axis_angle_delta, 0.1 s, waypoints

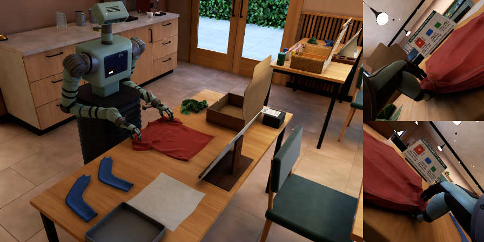R 345 -129 24, 44 1 -90, 90 1 44, 39, tips 13 14 105, 18 66 105, 4 66 105. L 353 166 24, 49 0 -87, -87 -1 -49, 38, tips 13 -15 104, 18 -65 106, 3 -66 105. Base. Camera 1345 -1157 968, -48 72 -50, 82 57 2

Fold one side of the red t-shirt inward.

right position: -0.4 -0.1 -0.1; rotation: -0.05 0.98 -0.17 1.5; gripper: 4.2; thumb: -0.1 -0.3 0.0; index: 0.0 0.0 0.0; middle: 0.0 0.0 0.0
left position: -0.6 -0.6 -0.1; rotation: 0.11 0.99 0.00 2.2; gripper: 4.8; thumb: -0.1 1.0 0.0; index: 0.0 0.0 0.0; middle: 0.0 -0.1 0.0
base: 0.0 0.0 0.0
